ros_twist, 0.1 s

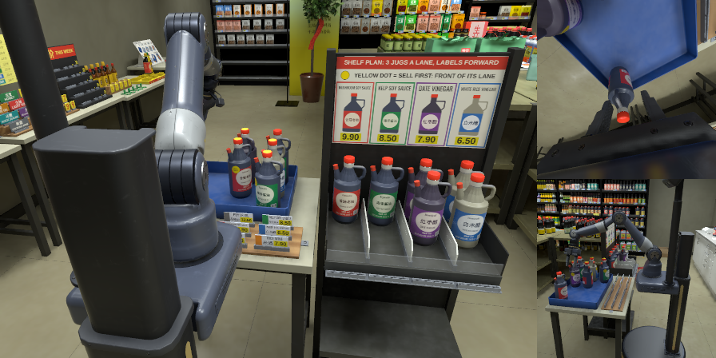R 645 178 254, 8 34 -94, -97 25 1, 52. Base. Camera -561 -304 642, 89 16 -44, 17 -99 -2

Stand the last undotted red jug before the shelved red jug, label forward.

twist: {linear: {x: 0.110, y: 0.157, z: 0.000}, angular: {x: 0.11, y: -0.01, z: -0.46}}
gripper: {position: 0.052}
cmd_vel: {linear: {x: 0.000, y: 0.000}, angular: {z: 0.00}}
